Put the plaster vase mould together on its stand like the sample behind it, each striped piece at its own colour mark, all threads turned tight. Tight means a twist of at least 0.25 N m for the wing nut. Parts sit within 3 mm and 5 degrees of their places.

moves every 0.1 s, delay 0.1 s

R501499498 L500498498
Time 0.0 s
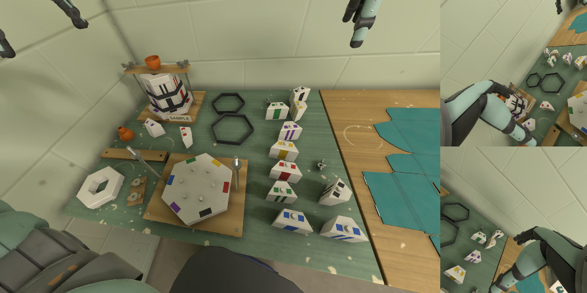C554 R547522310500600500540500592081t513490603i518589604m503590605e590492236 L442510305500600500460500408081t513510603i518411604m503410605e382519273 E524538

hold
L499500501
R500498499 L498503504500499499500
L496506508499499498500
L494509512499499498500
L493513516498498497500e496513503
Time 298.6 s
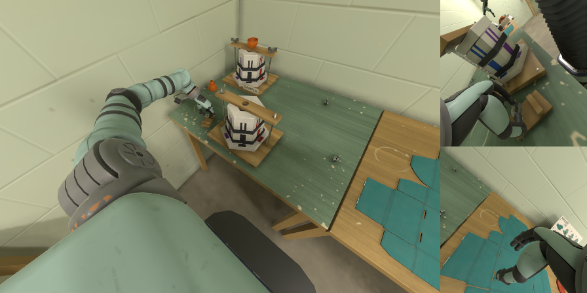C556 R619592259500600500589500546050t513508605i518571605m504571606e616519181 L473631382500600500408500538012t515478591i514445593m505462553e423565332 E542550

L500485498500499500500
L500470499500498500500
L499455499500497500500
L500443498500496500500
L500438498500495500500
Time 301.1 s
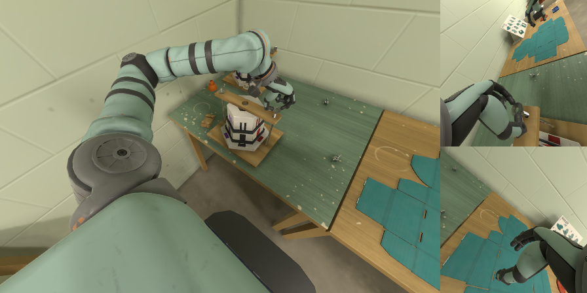C556 R619592259500600500589500546050t513508605i518571605m504571606e615519181 L539584334500600499400500496012t514478591i515445593m505462553e442548341 E542550

L500499499
hold
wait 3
L498499500
hold
hold
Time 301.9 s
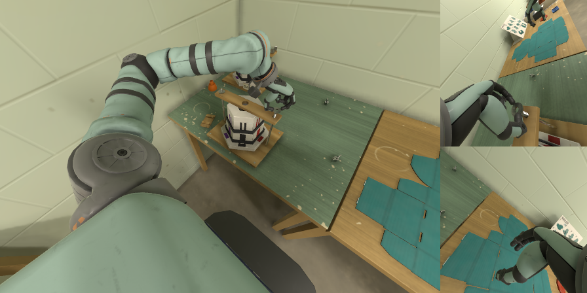C556 R619592259500600500589500546050t513508605i518571605m504571606e616519181 L539585334500600499400500496012t514478591i515445593m505462553e442548341 E542550

hold
L498499499
L498500500
L498501500
L499501499
L499501499
L500501499
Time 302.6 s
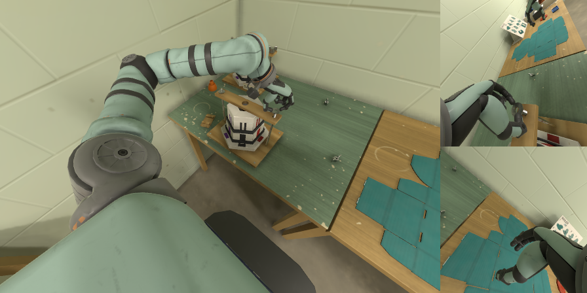C556 R619592259500600500589500546050t513508605i518571605m504571606e616519181 L538586334500600499400500496012t514478591i515445593m505462553e442549340 E542550

L500501499
hold
hold
hold
L499499499
L500500498
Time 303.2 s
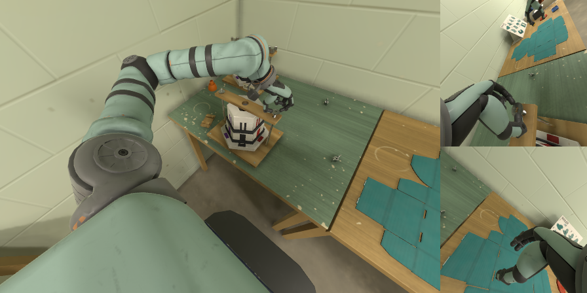C556 R619592259500600500589500546050t513508605i518571605m504571606e616519181 L538587334500600499400500496012t514478591i515445593m505462553e442549340 E542550

L500501498
hold
L499500500
hold
hold
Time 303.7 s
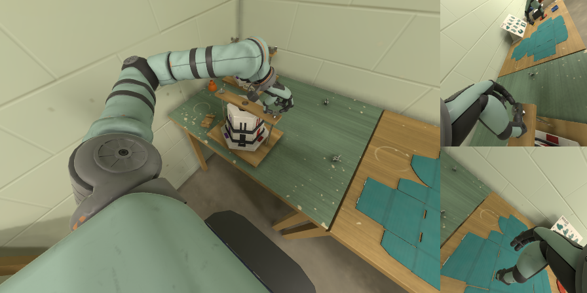C556 R619592259500600500589500546050t513508605i518571605m504571606e616519181 L538588334500600499400500496012t514478591i515445593m505462553e442550340 E542550

L499499499
hold
L499499498
hold
L500499498
L500499499
hold
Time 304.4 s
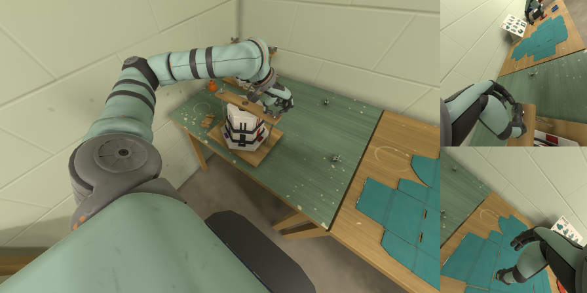C556 R619592259500600500589500546050t513508605i518571605m504571606e616519181 L538588334500600499400500496012t514478591i515445593m505462553e442550340 E542550

hold
L499500499t500496498i501506497
L499502499t500499499i500502499
L499503499t500501500i500499500
L499503499t500502500
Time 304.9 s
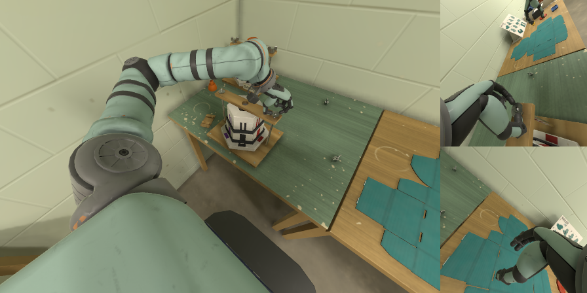C556 R619592259500600500589500546050t513508605i518571605m504571606e616519181 L538589334500600499400500496012t514478591i515445593m505462553e442550340 E542550

Lt500503500i500498500
Lt499506500i499493499m500501503
Lt499509500i498490499m500500505
L500496500t500505499m500500505
L499489499m500500505
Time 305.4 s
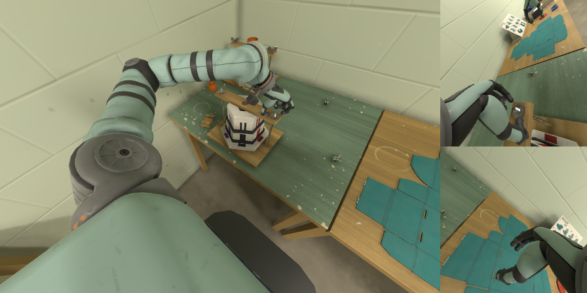C556 R619592259500600500589500546050t513508605i518571605m504571606e616519181 L538590334500600499400500496024t513486591i514437592m505463557e442551340 E542550

L499482499m500501504
L499487499m500501503
hold
L500498499
hold
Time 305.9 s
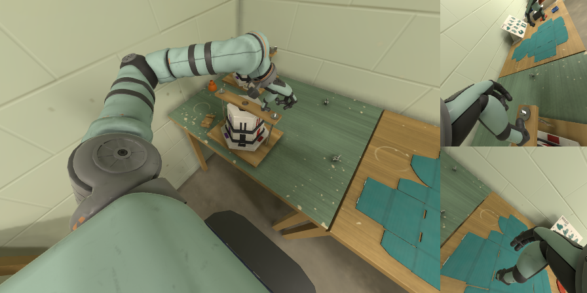C556 R619592259500600500589500546050t513508605i518571605m504571606e616519181 L538585334500600499400500496025t514487590i513434592m505464562e442548341 E542550

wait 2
Lt500500501i500499501m500500501
Lt501504507i500494508m500499510
Lt501511512i502485512m499492527
Lt501519511i503482510m498468539
Lt501519506i504487505m499450531
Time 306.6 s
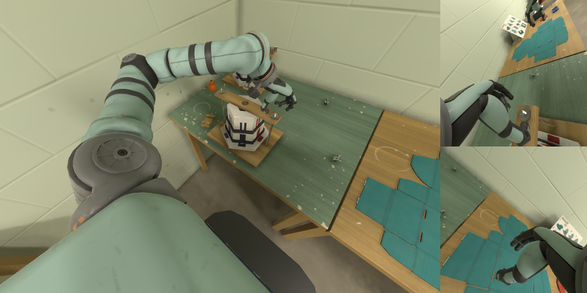C556 R619592259500600500589500546050t513508605i518571605m504571606e616519181 L538585334500600499400500496040t515494600i514422602m504461582e442548341 E542550

Lt499511502m500462515
Lt498505500i502497500m500477502
Lt498502499m500489499
hold
Lm500497500
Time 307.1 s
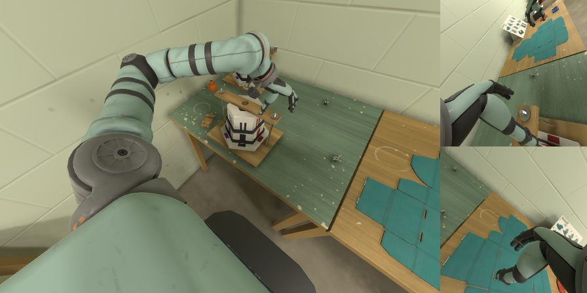C556 R619592259500600500589500546050t513508605i518571605m504571606e616519181 L538585334500600499400500496081t513510603i518412605m503412605e442548341 E542550

hold
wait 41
E493500
E475499
E447498
E416496
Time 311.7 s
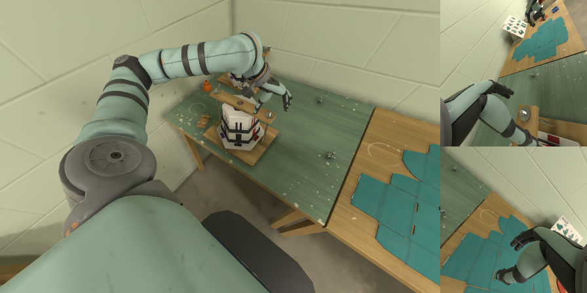C556 R617592266500600500586500551050t513508605i518571605m504571606e618519188 L532585336500600499401500490081t513511603i518412605m503410605e435548337 E539550

E387494
E365493
E351493
E345493
E349493
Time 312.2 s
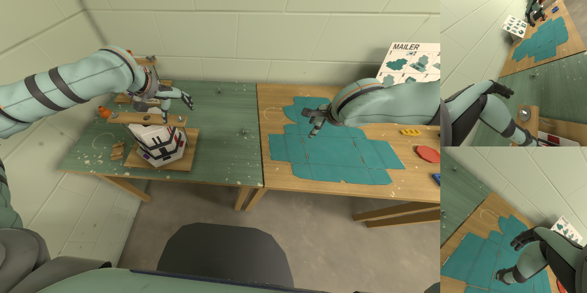C557 R566592329500600500536500593050t513508605i518571605m504571606e616519268 L457585331501600500428500431081t513511603i518412605m503410605e380548273 E500548

E362493
E383494
E410495
E443497
hold
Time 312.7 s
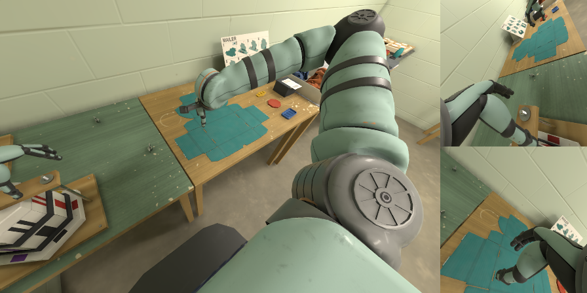C553 R488593347500600500470500596050t513508605i518571605m504571606e564520330 L400586281501600500487500401081t513511603i518412605m503410605e376550188 E462546

hold
hold
hold
hold
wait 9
R513503506500504500500t500503500i500498500m500497500 L501489498500498500500
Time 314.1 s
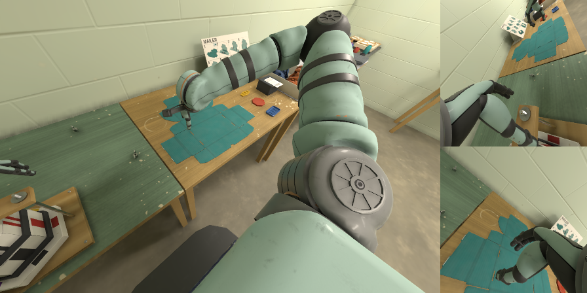C552 R480594346500600500464500593050t513508605i518571605m504571606e557521334 L397587275501600500493500400081t513511603i518412605m503410605e379550180 E458546

R526507514500510500500t500506500i500495500m500495500 L500477496500494500500
R540511521500516500500t500506500m500495500 L499467485500489501500
R550514526500521500500t500501500i500498500m500498500 L498462473500485501500
R553515528500526500500t500506499i500496499m500497499 L496463463500482500500
R554516529501529500500t500501500i500498500m500498500 L494468458500481500500
